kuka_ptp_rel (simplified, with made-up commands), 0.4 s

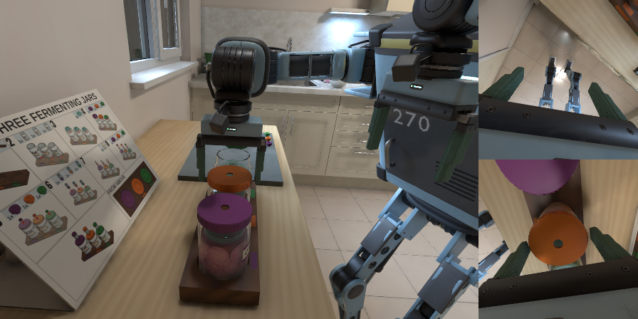R joints 108 20 -83 81 85 -94 -8, 554 -87 145, 1 1 -100, 93 -37 0, 102. L joints 132 35 -90 129 -71 89 -86, 336 107 244, 0 0 -100, 0 -100 0, 110. Torso joints 439. Base. Camera 725 355 396, -36 -84 -41, -93 37 5

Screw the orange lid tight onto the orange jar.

R: PTP_REL {A1 -0.21, A2 0.09, A3 -0.04, A4 0.24, A5 -0.20, A6 0.18, A7 0.09}
R: GRIP(76.9)
